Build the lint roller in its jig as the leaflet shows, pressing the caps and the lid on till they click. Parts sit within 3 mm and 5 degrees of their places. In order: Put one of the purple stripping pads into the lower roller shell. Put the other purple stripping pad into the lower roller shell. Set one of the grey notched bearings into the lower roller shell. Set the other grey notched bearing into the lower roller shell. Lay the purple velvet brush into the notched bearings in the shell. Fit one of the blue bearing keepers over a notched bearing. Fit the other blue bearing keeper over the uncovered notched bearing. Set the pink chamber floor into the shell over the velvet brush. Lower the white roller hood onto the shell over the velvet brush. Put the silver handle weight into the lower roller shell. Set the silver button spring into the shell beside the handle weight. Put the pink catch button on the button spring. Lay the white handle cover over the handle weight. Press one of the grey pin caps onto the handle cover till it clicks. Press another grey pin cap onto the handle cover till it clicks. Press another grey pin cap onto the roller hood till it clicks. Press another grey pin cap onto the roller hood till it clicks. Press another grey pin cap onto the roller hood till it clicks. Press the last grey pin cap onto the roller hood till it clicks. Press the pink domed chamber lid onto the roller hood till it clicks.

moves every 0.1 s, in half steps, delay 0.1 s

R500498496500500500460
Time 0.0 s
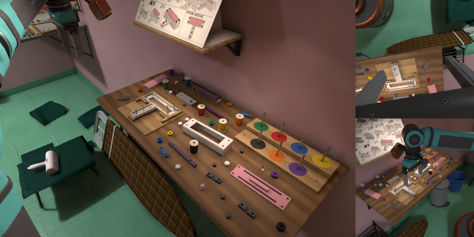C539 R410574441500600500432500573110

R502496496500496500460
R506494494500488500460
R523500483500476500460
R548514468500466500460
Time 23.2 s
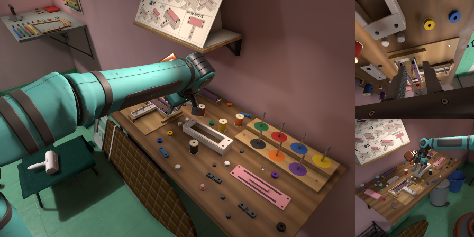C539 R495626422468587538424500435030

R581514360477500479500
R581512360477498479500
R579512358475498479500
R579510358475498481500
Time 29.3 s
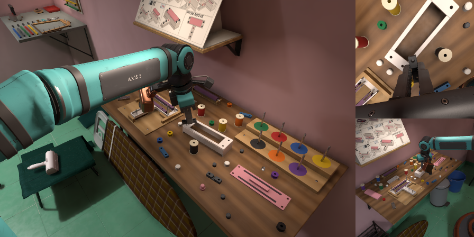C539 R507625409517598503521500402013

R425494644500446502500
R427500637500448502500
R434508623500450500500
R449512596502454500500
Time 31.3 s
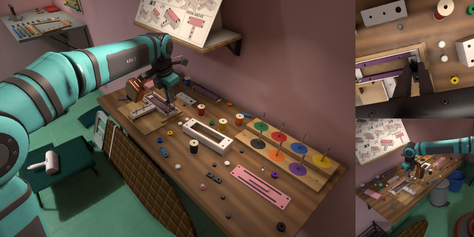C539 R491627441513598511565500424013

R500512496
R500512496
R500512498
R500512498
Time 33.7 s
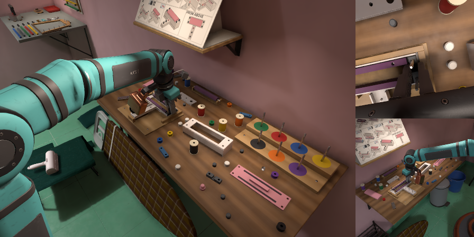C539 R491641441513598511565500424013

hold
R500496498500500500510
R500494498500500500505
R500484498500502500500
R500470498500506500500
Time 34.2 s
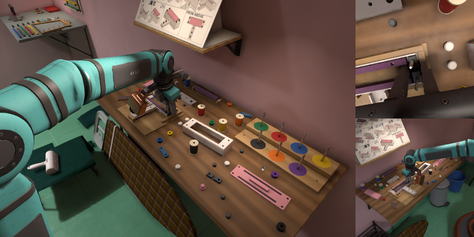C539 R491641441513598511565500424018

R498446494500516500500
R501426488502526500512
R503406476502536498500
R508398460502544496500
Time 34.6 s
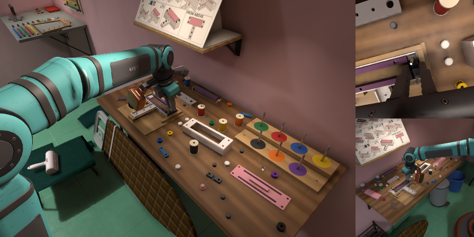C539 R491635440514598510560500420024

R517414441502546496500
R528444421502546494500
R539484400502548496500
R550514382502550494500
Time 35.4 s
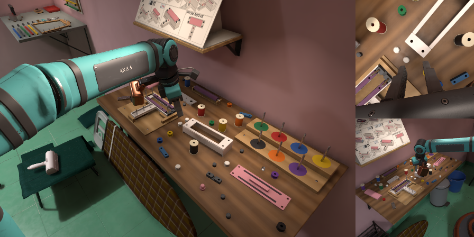C539 R501625416522597504516501401030

R556510373498554494500
R556508375498554494500
R556514375498554494500
R556520373498554494500
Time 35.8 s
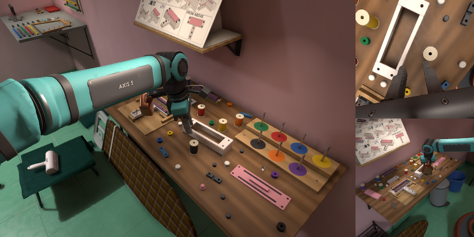C539 R509628396525597497488500401030

R557524369498554494500
R557526367496554494500
R552528374496552494500
R547530390496550496500
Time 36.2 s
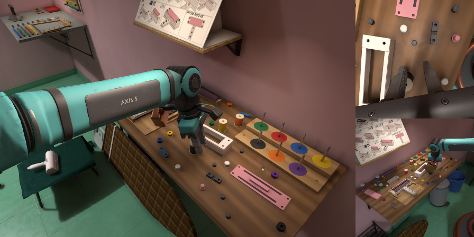C539 R518631377526596490461501408030

R534528422496542496500
R523524449496534496500
R511516473
hold
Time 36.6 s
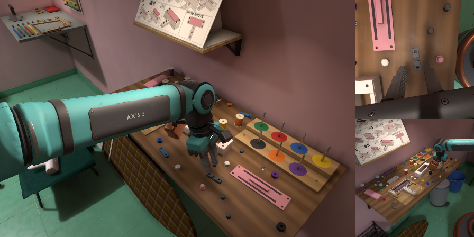C539 R524636363524595482440500420030

hold
R500498498
hold
hold
hold
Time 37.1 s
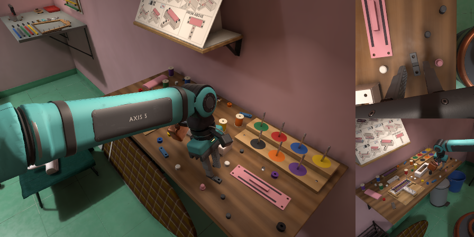C539 R525637362524595480437500423030

hold
R498498500
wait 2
R500514498
R504530494500502500500
R506538492
R506536492
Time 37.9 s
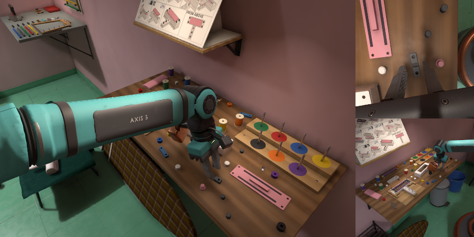C539 R525640362524595480436500423030

R504526494
R502514496
hold
R500502498
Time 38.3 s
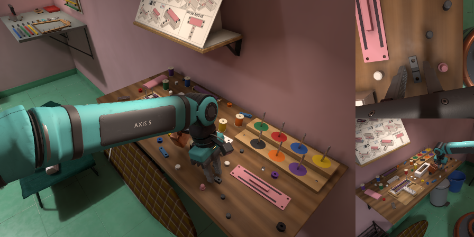C539 R526644361524595480436500423030

hold
R498498498500500500479
hold
hold
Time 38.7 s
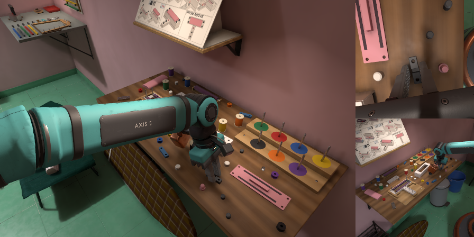C539 R527644361524595480436500423013

hold
R498496500502498500500
R498490500502496500495
R494478508502490502500
R487464519500482502500
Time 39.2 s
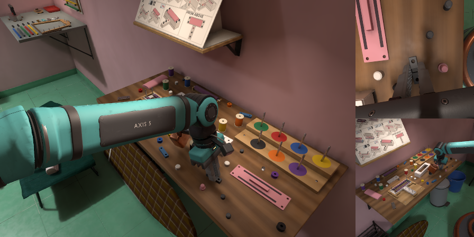C539 R526644361524595481437500423013

R476448543500474502500
R460434570500468500500
R447426594500464500500
R436430611500462500500
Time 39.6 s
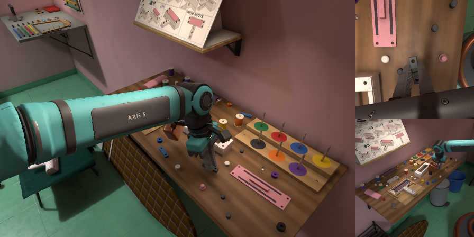C539 R523636368526595484447500415013

R430442621502460500500
R426460626502458500500
R423476630502456500500
R423490634500454500500
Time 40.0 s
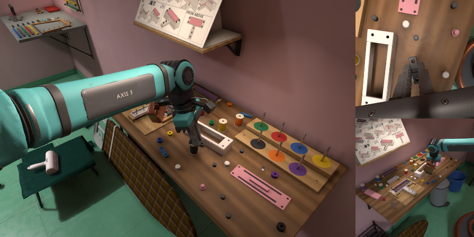C539 R513628385529595489466500406013

R423498636500454500500
R423500636502454502500
R423496636502456502500
R423492634502456502500
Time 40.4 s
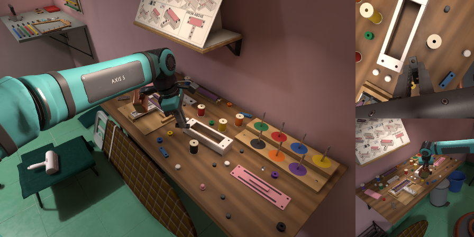C539 R502627406530595496489500401013

R423486634502456500500
R423484634500456500500
R423482634502454500500
R423484636502454500500
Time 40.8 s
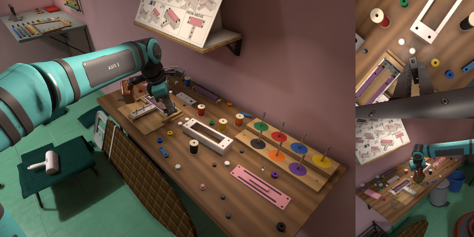C539 R490626426530595503511499401013

R425488634502454500500
R425490636502454500500
R425494634500456500500
R425498634500456500500
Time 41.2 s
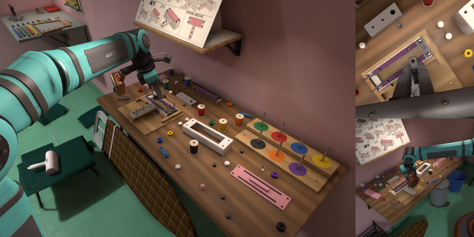C539 R479624447529595510534500406013

R428502627500458500500
R434508615502458500500
R448512590502462502500
R465514560502468500500
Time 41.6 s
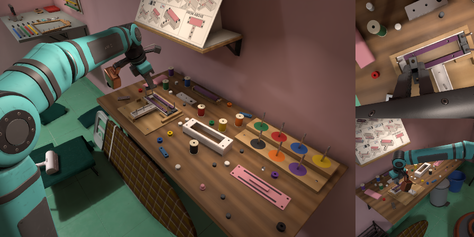C539 R468625466526595516554499416013

R480512533502476500500
R491506514
hold
hold
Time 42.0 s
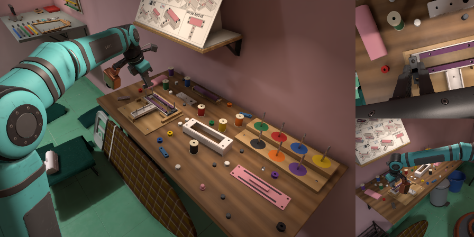C539 R465627472524595520564500423013

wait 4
R500496496
hold
hold
R502498494
R502502494
R502506494
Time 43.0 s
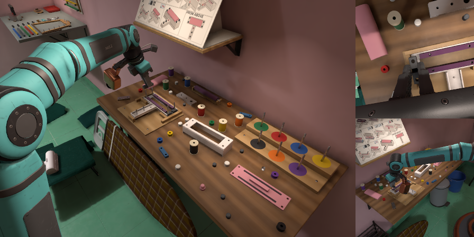C539 R465627472524595520565500424013

R502510494
R500512496
R500512496
R500512498
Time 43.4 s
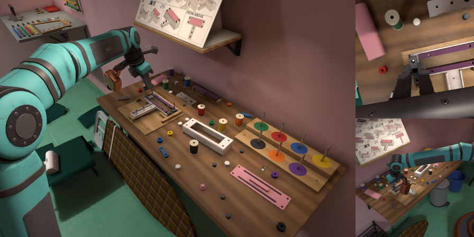C539 R466629471524595520565500424013

R500512496
R500514496
R500512496
R500512496
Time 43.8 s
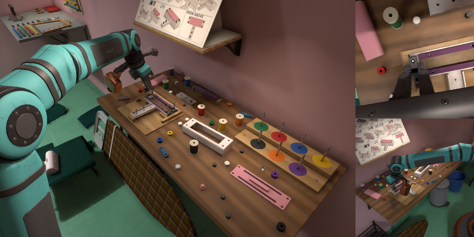C539 R465631471523595520565500424013

R500512498
R500512498
R500512498
R500512498
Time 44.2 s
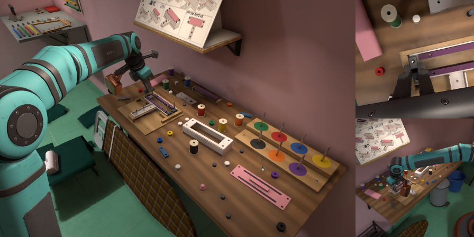C539 R465633471524595520565500424013

R500512496
R500512496
R500512496
R500512496
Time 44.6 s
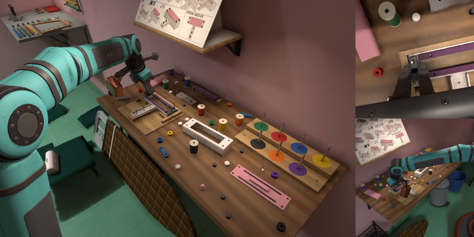C539 R465636471523595520565500424013

R500512498
R500512498
R500512498
R500512498
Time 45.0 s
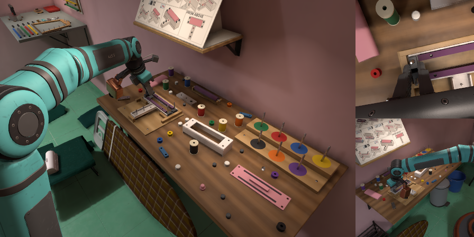C539 R465638471524595520565500424013

R500512496
R500510496
hold
hold
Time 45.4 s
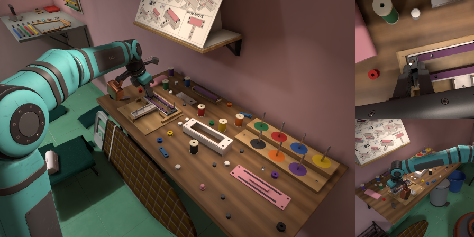C539 R465640471523595520565500424013

hold
hold
R500498498500500500510
R500498498500500500505
hold
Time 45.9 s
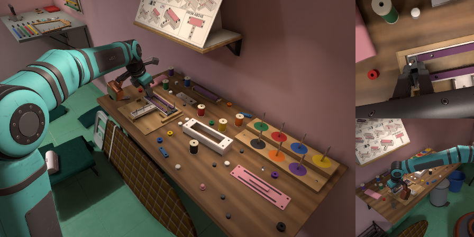C539 R465640471523595520565500424022

hold
R500494498
R500486498500500502500
R500476496498502504500
R498464496494508510500
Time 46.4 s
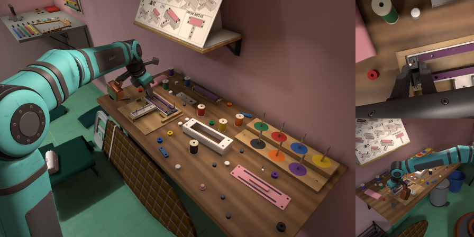C539 R466640471523595520565500424018

R498454494487514515500
R496436490483524521500
R495422482483532525540
R493410472483538527540
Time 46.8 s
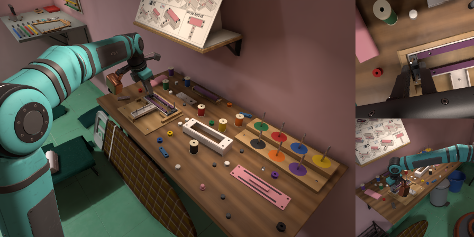C539 R465635471518597514560500420018

R494412460485542527540
R497430448487544527540
R499454438489546527530
R504484424491546528500
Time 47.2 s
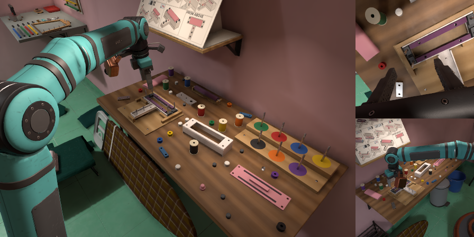C539 R464622466506600503542500409080

R510510414491546528500
R517530407493546528500
R523540405495546526500
R531538405497548526500
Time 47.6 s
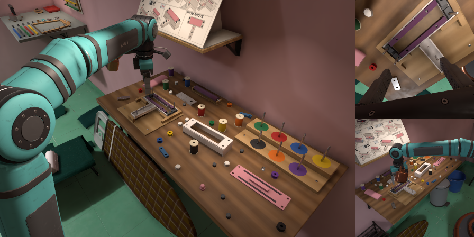C539 R466622455492600499519500402089

R538528410499548524500
R548512416501548524500
R556498423503548524500
R559488431505548524500
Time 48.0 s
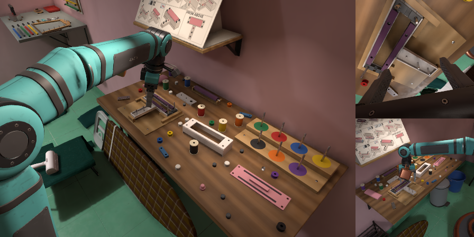C539 R471627441479598501495500400089

R563484437505548522500
R561490445507548522500
R559502449509548524500
R554522459511546527500
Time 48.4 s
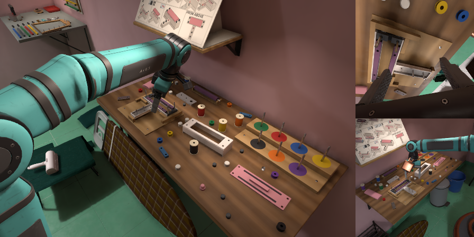C539 R480626432468594510470500405089

R554538469515544527500
R557550491517542527500
R561552517517542527500
R570540549519540525500
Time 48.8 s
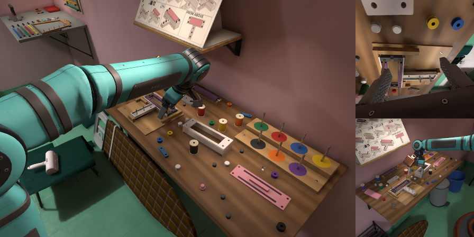C539 R488630427459588525448500414089

R578528580519540523500
R585510602519536519500
R588498617517534517500
R588486622517530515500
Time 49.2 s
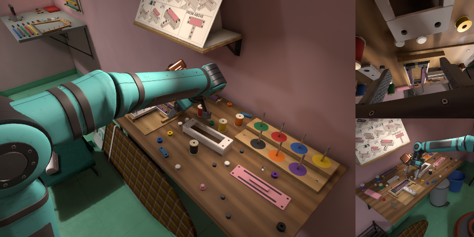C539 R499636436455579542432500427089

R586478626515526513500
R584474628515520511500
R580474626515516511500
R571480612515506511500
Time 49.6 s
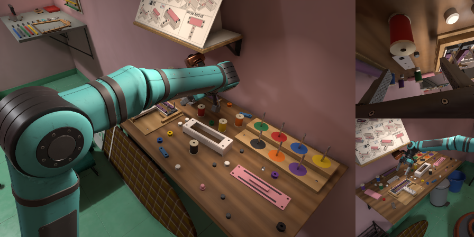C539 R512634455456572554422499437089

R557486593515498511500
R539492564514492509500
R524498539512488507500
hold
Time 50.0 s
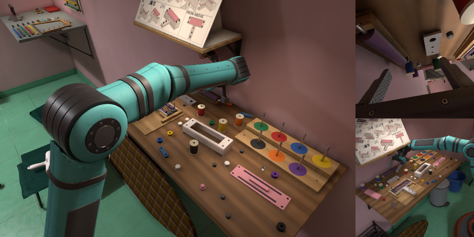C539 R522632470453565559421499439089

hold
hold
hold
hold
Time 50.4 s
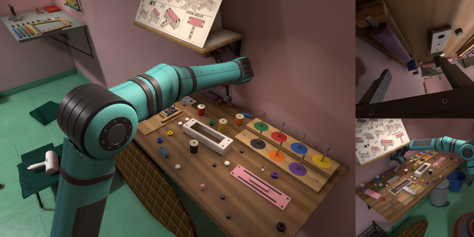C539 R524632473450563560424500435089

hold
hold
R498498500
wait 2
R498516498
R496532498
R496542498
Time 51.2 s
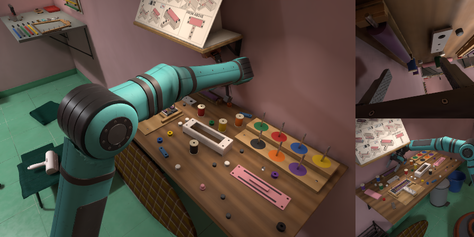C539 R524632473450563560424500436089

R496540500
R498528500
hold
R500508498
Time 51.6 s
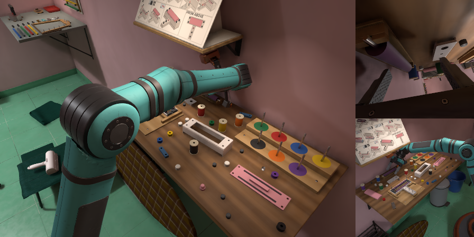C539 R523639473450563560424500435089

hold
hold
R500498498500500500460
R498496498500500500460
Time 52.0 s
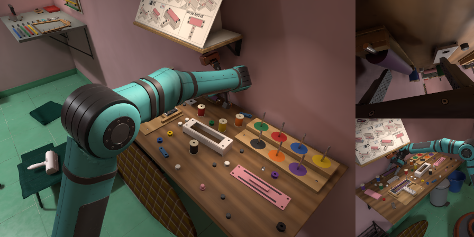C539 R523640473450563560424500435089

R498496498500500500460
R498496498500500500460
R498496498500500500471
hold
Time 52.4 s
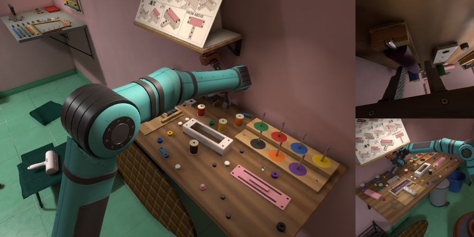C539 R523640473450563560424500436025

hold
R498486498
R496474498502500500493
R480466491502500502504
R461464482504502504500
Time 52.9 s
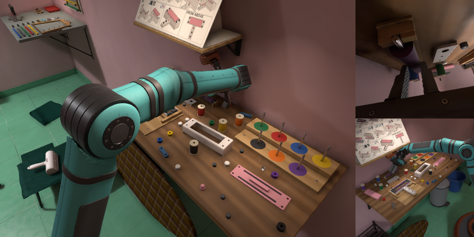C539 R523639473450563560424500436022

R425468470506502506500
R396468463510502506500
R370466466514502509500
R357464471515502513500
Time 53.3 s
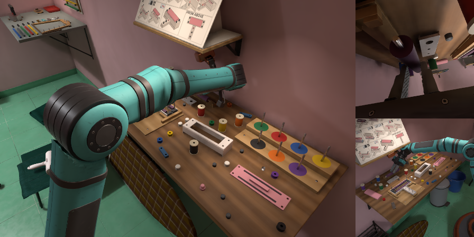C539 R515634470449560562423500436022

R351466481517502515500
R349472485517502515500
R361472475513502513500
R378472464510500508500
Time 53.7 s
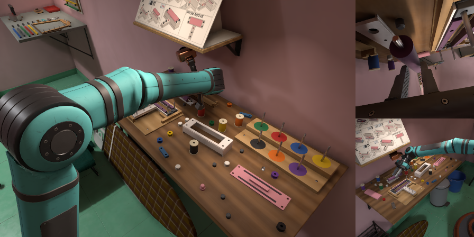C539 R493629467446551567422500437022

R410476456502498502500
R438488455494496496500
R468510460487496489500
R488530465481496483500
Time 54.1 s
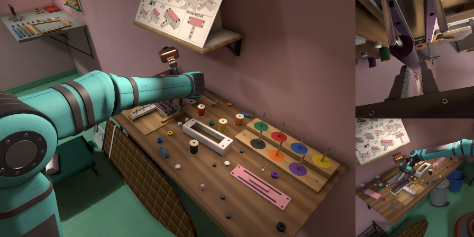C539 R477626461445548568422500437022

R499546474479496481500
R505548482479496483500
R504536490485498487500
R504520494
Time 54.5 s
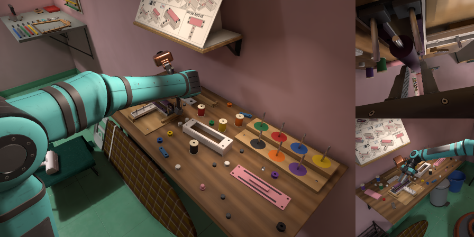C539 R476632457448559562424500435022

hold
hold
hold
hold
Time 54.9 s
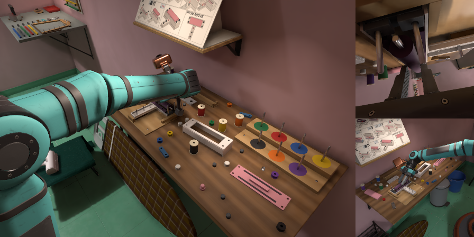C539 R476635457450563559424500435022

R498500498
R498504500
R498510500500502500500
R498512500
R500512500
R500510498
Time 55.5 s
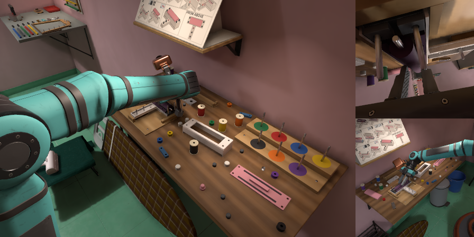C539 R476636457450563560423500436022

R500506498
hold
hold
hold
